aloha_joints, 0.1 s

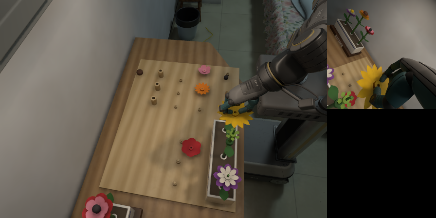R joints -70 16 -4 68 -32 72 54, 331 416 372, 6 -1 -100, 96 26 6, 7, tips 15 24 91, 15 51 92, 5 38 53. Torso joints 573. Base. Camera 414 736 878, 16 -51 -85, -98 -18 -7
[-1.220, 0.280, -0.071, 1.179, -0.552, 1.265, 0.944, 0.09, 0.015, 0.024, 0.091, 0.015, 0.051, 0.092, 0.005, 0.038, 0.053, 0.573, 0.000, 0.000, 0.000]

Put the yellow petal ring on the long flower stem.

[-1.224, 0.271, -0.071, 1.230, -0.564, 1.227, 0.971, 0.00, 0.016, 0.029, 0.089, 0.016, 0.045, 0.089, 0.005, 0.038, 0.053, 0.573, 0.000, 0.000, 0.000]
